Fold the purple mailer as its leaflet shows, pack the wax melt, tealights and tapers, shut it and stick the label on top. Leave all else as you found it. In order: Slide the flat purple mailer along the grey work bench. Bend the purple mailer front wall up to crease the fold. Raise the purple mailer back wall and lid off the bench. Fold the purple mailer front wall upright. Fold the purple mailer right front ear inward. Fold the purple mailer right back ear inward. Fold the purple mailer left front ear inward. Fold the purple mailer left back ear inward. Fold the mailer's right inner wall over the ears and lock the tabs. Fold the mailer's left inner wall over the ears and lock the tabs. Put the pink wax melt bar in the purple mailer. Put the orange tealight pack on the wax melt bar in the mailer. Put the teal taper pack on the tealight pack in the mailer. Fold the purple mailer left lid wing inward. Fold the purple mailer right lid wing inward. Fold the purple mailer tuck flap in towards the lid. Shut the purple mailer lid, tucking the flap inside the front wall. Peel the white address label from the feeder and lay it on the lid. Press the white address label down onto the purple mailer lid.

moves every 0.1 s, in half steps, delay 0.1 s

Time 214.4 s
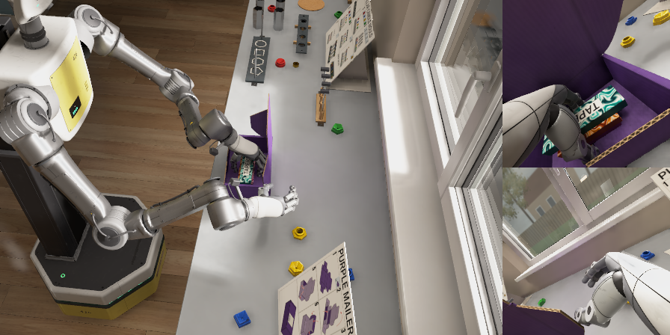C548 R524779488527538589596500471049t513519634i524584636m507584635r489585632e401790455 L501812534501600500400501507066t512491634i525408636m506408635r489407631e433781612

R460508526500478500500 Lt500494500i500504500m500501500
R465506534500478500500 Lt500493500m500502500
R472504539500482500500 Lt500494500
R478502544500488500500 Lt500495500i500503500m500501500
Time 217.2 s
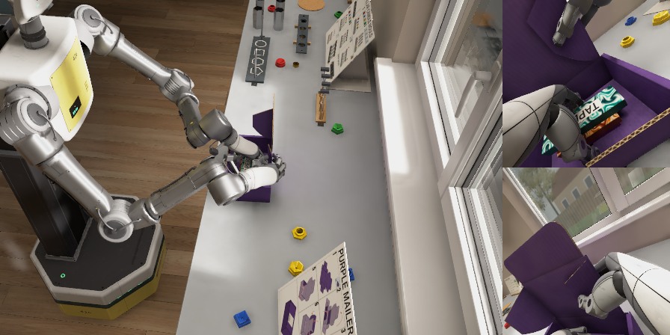C548 R518777517514537592599493488009t517540632i524565634m506567634r489572631e403792465 L501812534500600500400500507067t512491634i525408635m507408635r489407631e433781612

R501500494501504514500t500499500i500501500m500502500r500501500 L494420503500498496500
R499500494504506518500i500502500r500502500 L488388501499498486500t500501500e524472502
R499500494504506520500t500499500i500502500m500503500 L480384500498498478500e521474504
R500500496504506520500r500502500 L476390496499500470500e517478504
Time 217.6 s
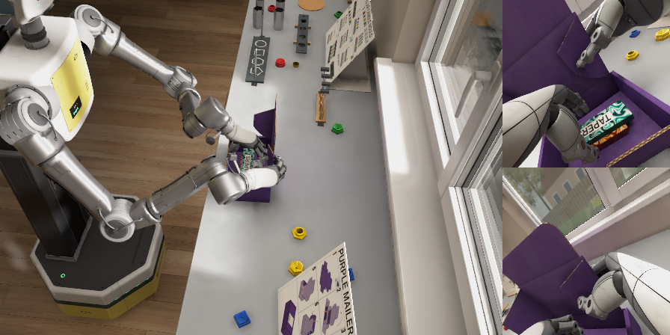C548 R519778516513537592599506484014t517538633i525567634m507569634r489573631e404792465 L499793534509600499401509506067t512491634i525408635m507407635r489407631e437777612

R502502496504506520500t500498500i500503500m500503500r500504500 L478392496499500468500e516478500
R502504496504508524500t499491500i500507500m500507500r500507500 L483392496499500474500e523470494
R503504494507508527500t497484501i500512501m500511501r500510500 L492386497498500482500e532458483
R503506494507510529500t497479500i500514501m500513501r500511500 L498384496499500490500e538450476
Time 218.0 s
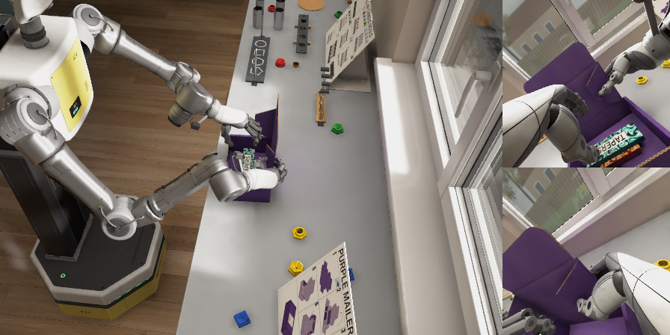C548 R519778515512535593596520480026t516531633i525572634m507574634r489579631e406791466 L497774533526596499404526506067t512491634i525408635m507407635r489407631e439773612

R504506496507510527500t496477500i500513501m500512501r500511500 L500384496499500494500e537444470
R502504498507508527500t497478498i500512500m500512500r500511500 L499384494499500494500e537438468
R500504500509508525500t497480498i500512500m500511500r500511500 L501384494499500494500e535434468
R500506500508508523500t498484498i500510500m500510500r500509500 L513390491e535430466
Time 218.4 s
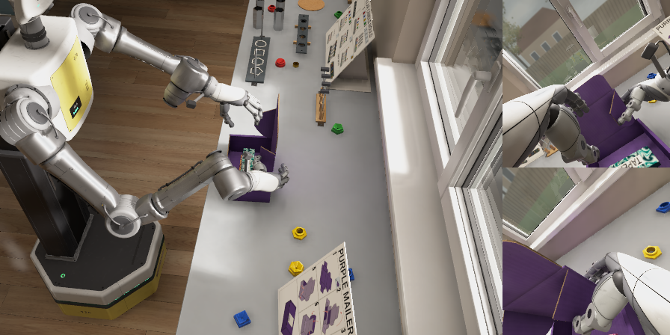C548 R520780513511532594588541476070t511503632i525589635m507590635r489593631e409789467 L498750532531595498405531505067t512491634i525408635m507407635r489407631e447762607

R502506500508508523500t499491499m500506500r500505500 L533402487500500502500t500498500i500503500m500502500r500502500
R502506500508506521500t500498500r500501500 L564434481501500510500t501495500i500506500m500505500r500505500
R502506500508504519500t500503501r500499500 L594466474502500516500r500505500
R502506500508504517500t501505501 L610488471502500520500t501495500i500505500m500505500r500505500
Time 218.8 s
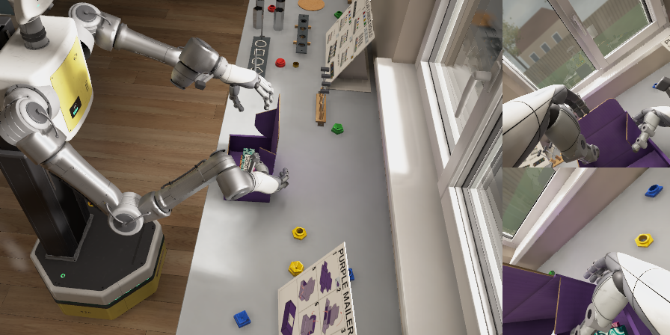C548 R521782513511527596578557475089t509492631i525597635m507598635r489599631e411787468 L510732527525597499403525506059t512487634i525413635m507412635r489411631e455744597

R502506500508504515500t501507501r500499500 L612496471500500522500t500501500i500500501m500500501r500504500
R500506500508504515500t501508501 L611500469500500522500t500493500i500504500m500502500e513408452
R500506500508504515500t501508501 L606500471500500518500t500499500i500501500r500501500e509398451
R500506502507502513500t501507501 L567498487499500508500t500498500i500502500e503434472
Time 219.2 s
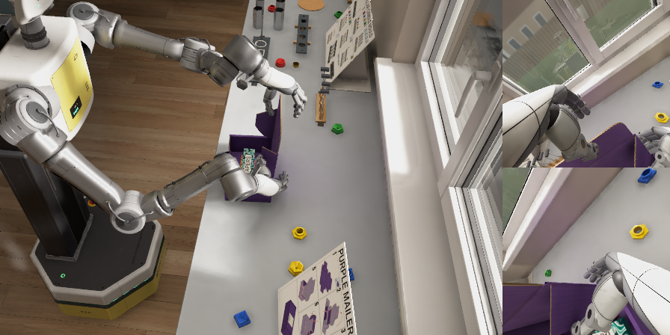C548 R522783513511522597570567477081t511501633i525597635m507598635r489599631e413786469 L533732520508600501400507506051t513483634i525416635m507414635r489415631e457725586

R498506502507502513500t501506500 L524498500i500499500m500501500
R498506504507502511500 Lm500501500
R500506504507502511500 L499500506498498498500
R500508502507500511500t500502500
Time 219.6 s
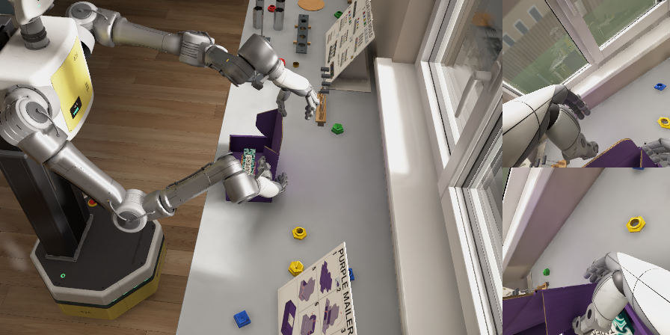C548 R522785513510518598564574480076t511506633i525597635m507598635r489599631e414785470 L536732520507600500400507506052t513483634i525415635m507415635r489415631e457722585

R500508502509500511500r500499500 L498500502
R500508502509502509500t500502501
R500508504507502509500
hold
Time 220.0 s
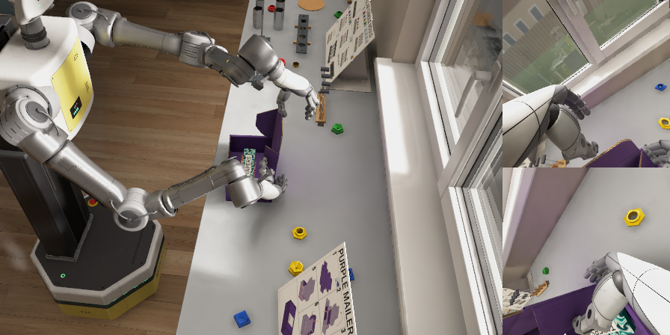C548 R522786513510513599559579484076t511505633i525597635m507598635r490599631e415785470 L536732520507600500400507505052t513483634i525415635m507415635r489415631e457722585

Rr498499500
R498500502
Rt500502500
Rr498499501
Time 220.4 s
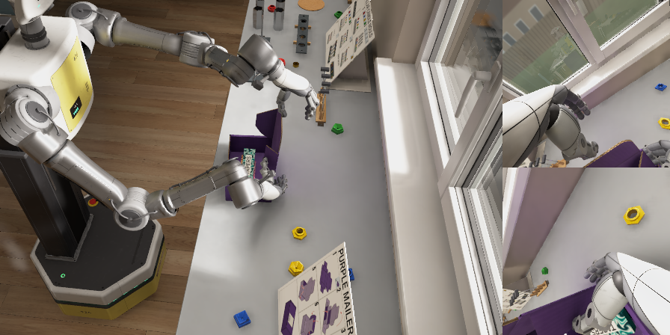C548 R523787513509512599558580485076t511505634i525597635m507598635r489598631e415784470 L536732520507600500400507505052t513483634i525415635m507415635r489415631e457722585

hold
L496498504
Rt500501500
L496498504
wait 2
Rr499500500 L509524505501498506500
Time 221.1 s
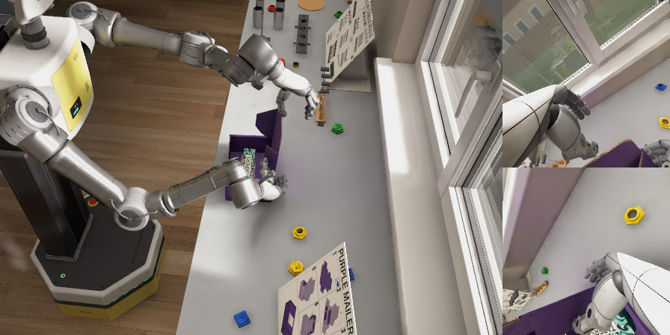C548 R523787513509512599558580484077t511505634i525597635m507598635r488598632e415784470 L536732520507600500400507505052t513483634i525415635m507415635r489415631e457722585

L519550508501496512500
Rt500501501 L513572507500496516500
Rr499500499 L492576503500498516500
L462550504
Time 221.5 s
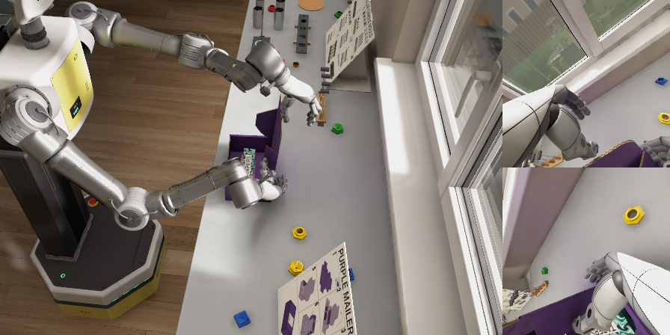C548 R522787513509512599558580484077t511504634i525597635m507598635r488598632e415784470 L538741521499600500400499503052t513483634i525415635m507415635r489415631e457724583

Rr500500499 L438516504500500498500e502540540
Rt500502500i500498500m500499500r501500500 L426498505499500492500e505530554
Rt500507500i500496500m500497500r501499501 L426498505499500492500e502528544
Rt500512500i500493500m500496500r500498501 L436500504499500490500
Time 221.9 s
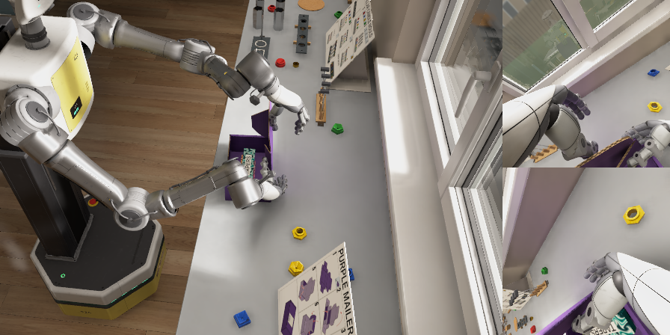C548 R522787513509512599558580485076t511504634i525596635m507598635r488598631e415784471 L526748521499600500400499503051t513482634i525415635m507415635r489415631e457734592

Rt500511500 L446504501501500490500
Rt500508499i500499500m500499500r500499500 L456510500501502492500
Rt500506499i500503500m500501500 L460518502499502494500t499505500
Rt500505500i500504500m500502500r499499500 L466526501500500498500t499509501
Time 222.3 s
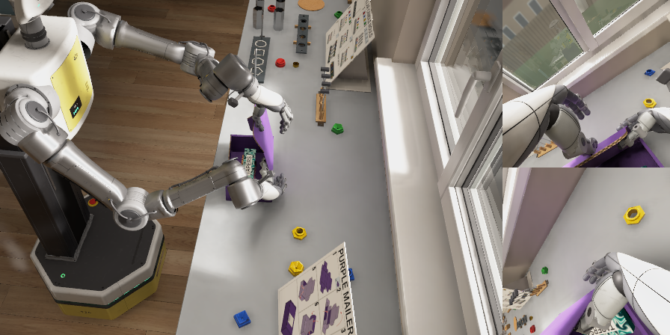C548 R522787513509513599559579485071t511505634i525591635m507594635r491599631e415785470 L517749522507600500400507503044t514476633i525415635m507415635r489415631e455741597

Rt500503500i500503500r498499500 L474534503t498511501
Ri500502500 L482538502501500506500t498513501
Rt500502500i500502500m500501500 L488540501501500508500t498515501
Rt500502500 L492536501501500510500t497516501
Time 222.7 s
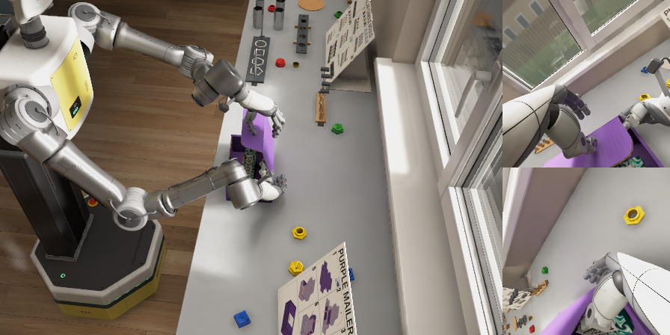C548 R522787513509513599559579484074t511505634i525595635m507596635r491600631e415785470 L513754522506600499400506503044t514476633i525415635m507415635r489415631e454745597

Rt500502500 L494532501501500510500t497515501
Rt500501500i500501500 L496520500
L498508502
Lt500500501
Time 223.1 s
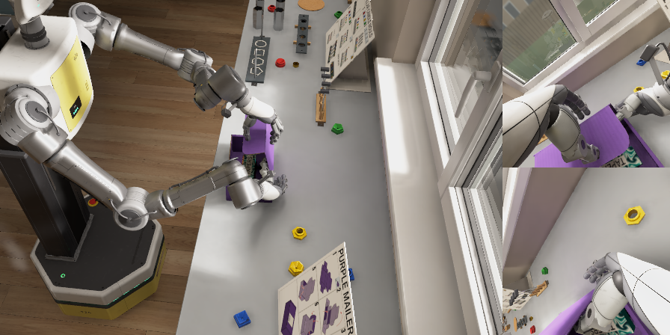C548 R522787513509513599558580484075t511505634i525596635m507597635r490600631e415784471 L511760522500600500400500503060t512491634i525415635m507415635r489415631e453747596

Lt500498500
Lt501496500
Lt501495499
Lt501495499
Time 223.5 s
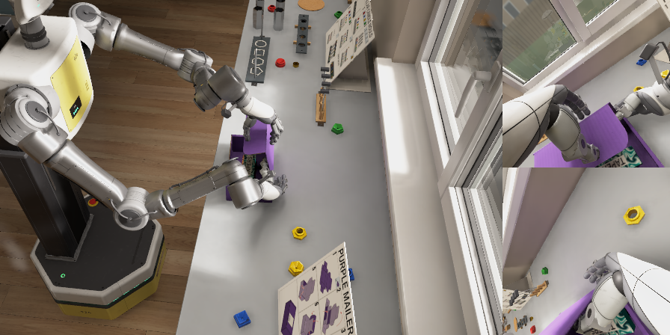C548 R523787513509512599558580484075t511505634i525597635m507597635r489600631e415784471 L511760522500600500400500503058t512490634i525415635m507415635r489415631e453747597

Lt501495500
Lt501495500
hold
Lt501496500
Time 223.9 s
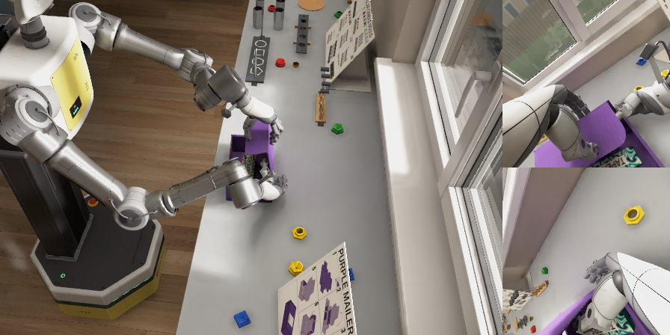C548 R523787513509512599558580485075t511505634i525597635m507597635r489600631e415784470 L511760522500600500400500503053t513484634i525415635m507415635r489415631e453747597

hold
hold
R497498492508498495500 L500506500500502504500
R496500478516498484500 L500516500501502512500
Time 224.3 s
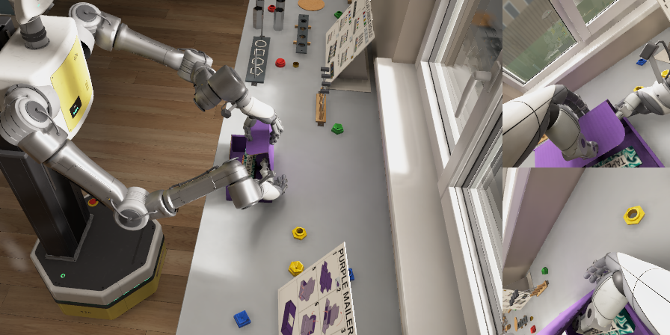C548 R522787513509510599559580487075t511505634i525597635m507597635r489600631e415784470 L511761522499600500400499503052t513483634i525415635m507415635r489415631e453747597

R495504472522494482500 L502522498500502516500
R496506476522490484500 L502522498500504518500
R496506482523488486500t500499500i500501500m500501500 L502516500499502514500
R494504482523488486500 L500508500i500501500
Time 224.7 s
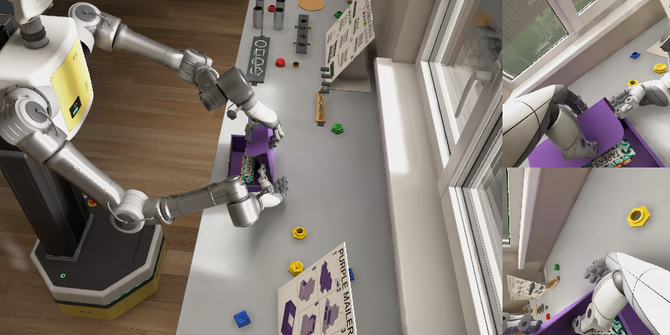C548 R522787508504496600568573501076t511505634i525597635m507597635r489599631e413785469 L511764522488599501401488505052t513483634i525415635m507415635r489415631e453747595

R494504482523488488500 L486508501499500490500m500501500
R496504484521486490500 L468514501499500474500e491534531
R499504486519486492500 L456522502499500466500
R501504486519486494500 L456528504499500466500
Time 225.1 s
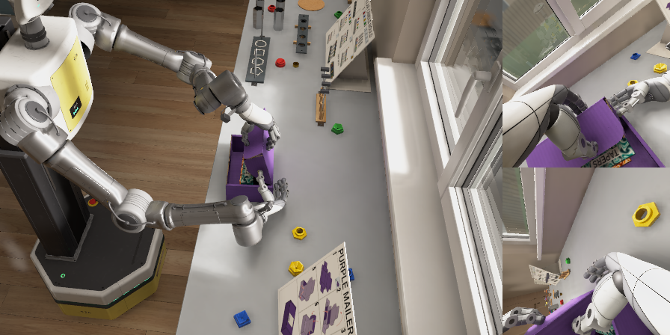C548 R521788504492478597573565521077t511504634i525598635m507597635r489599631e417781467 L507767522501600500400501505051t513483634i525415635m507415635r489415631e452752599

R499502490516490496500 L460532502499500472500
L464534504500500476500
R496498500 L468536503498500478500
L470536503498500480500i501501500
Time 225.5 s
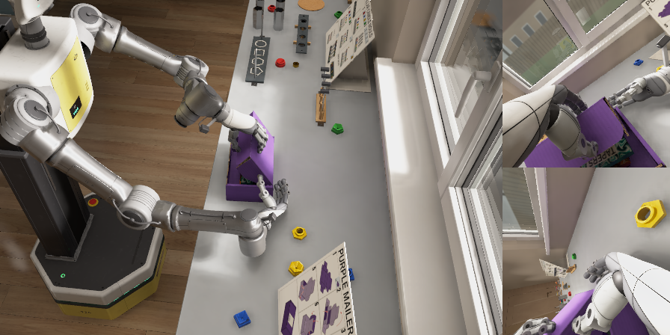C548 R521788502487471595573562529077t511504634i525598635m507597635r489599631e421777467 L500773522520598499402520505052t513483634i525415635m507415635r489415631e447762605

L472538503498500480500i501501501
L474538503500500478500
L482530502500500484500
L494514501499500492500i500502500m500501501
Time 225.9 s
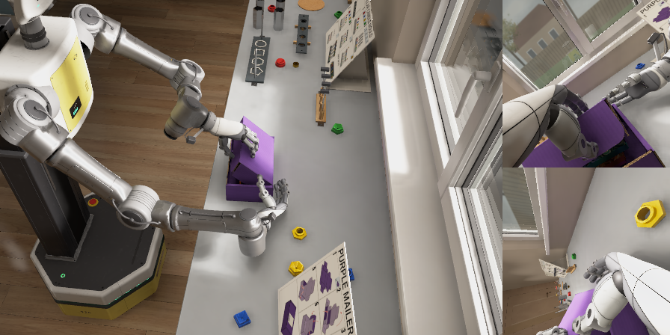C548 R521788502487471595573562529077t511504634i525598635m507597635r489599631e421777466 L496779522533594498406533505054t513485634i526414636m507415635r489415631e444767607

L500506502
Lt501495500i499503499
Lt501494500
hold
L498512500502500498500t501493500
